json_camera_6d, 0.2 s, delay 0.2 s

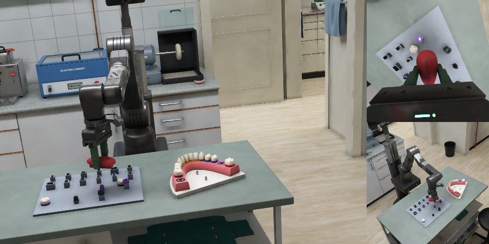R -268 131 1599, 8 95 30, -33 31 -89, 47. Base. Camera 1567, -8 -95 -30
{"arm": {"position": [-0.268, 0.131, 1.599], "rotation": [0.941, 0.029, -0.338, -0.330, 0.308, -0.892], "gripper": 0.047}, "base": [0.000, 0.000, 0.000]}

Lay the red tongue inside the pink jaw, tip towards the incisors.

{"arm": {"position": [-0.165, 0.120, 1.603], "rotation": [0.837, 0.099, -0.539, -0.541, 0.298, -0.786], "gripper": 0.037}, "base": [0.000, 0.000, 0.000]}
